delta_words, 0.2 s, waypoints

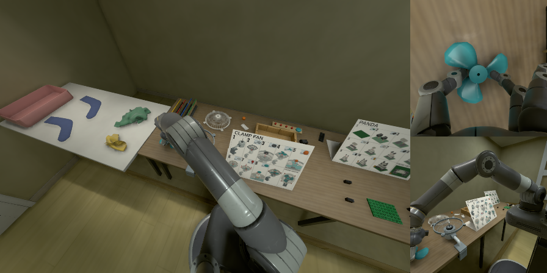R -259 819 610, -12 95 29, 56 -18 81, 50, tips 0 -38 176, 30 123 159, 0 36 178, -30 125 157. Base. Camera 851, 0 79 61, 100 0 0

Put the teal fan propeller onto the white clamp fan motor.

R right 1 down 2 tipaway 0 close 19t500508500i500503498m500491500r500501500 B500500500
